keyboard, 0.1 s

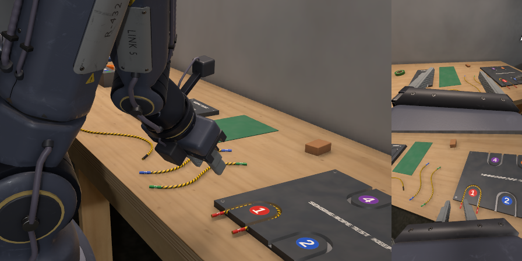R 19 315 776, 39 72 57, 77 8 -63, 31. L -266 194 1087, 96 7 27, 27 2 -96, 110. Camera 1282, 0 32 95, 100 0 0

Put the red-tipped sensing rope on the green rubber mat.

R> a2 f10 w1 e4 l1
